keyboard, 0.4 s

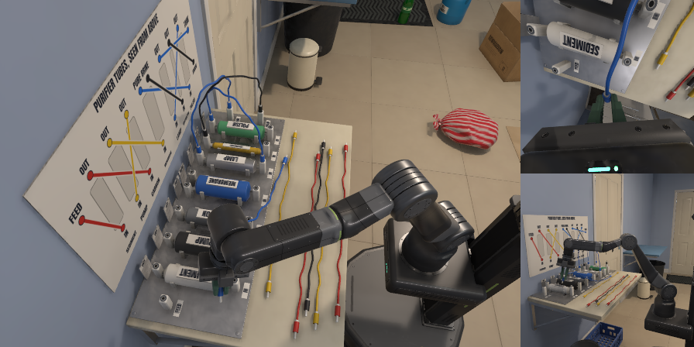R -98 850 305, -15 97 -21, 97 19 17, 13. Base. Camera 999, 0 79 61, 100 0 0

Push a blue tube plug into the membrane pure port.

> a59 r8 w80 i14 q7 j4 x13
